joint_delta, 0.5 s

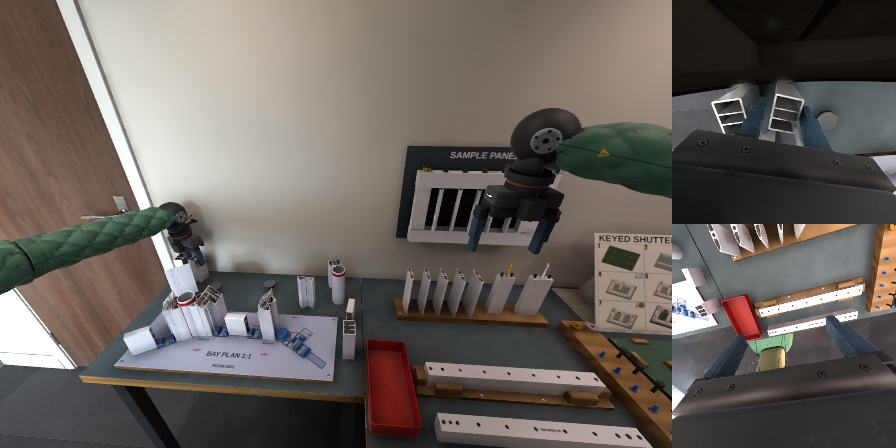R joints 111 65 -91 125 -73 99 -119, 596 -299 374, 0 0 -100, 0 -100 0, 110. L joints 82 62 -89 78 88 -73 0, 878 595 86, 15 -5 -99, -28 -96 0, 45. Torso joints 612. Base. Camera 154 8 640, 89 6 -46, 7 -100 0

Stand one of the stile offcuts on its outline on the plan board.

L499499501499501499499479 B500500500
